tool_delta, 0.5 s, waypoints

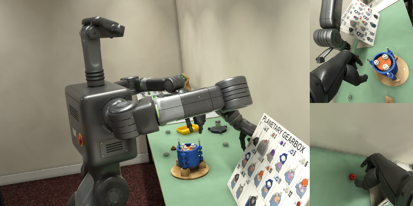R 327 544 1209, 2 100 0, 92 -2 -40, 30, tips 15 16 124, 15 78 125, 7 44 75, -10 40 66, -22 39 59. L 116 468 1310, 5 100 -3, -64 5 76, 20, tips 15 -22 124, 15 -71 126, 7 -44 70, -10 -41 64, -21 -38 57. Base. Camera 628, -3 24 97, 99 12 0

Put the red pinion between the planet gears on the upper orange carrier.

R495498535499499505501t500500500i500500500m500500500r500500500l500500500 L390559523495501445499t500500500i500500500m500500503r500500501l500499502 B500500500
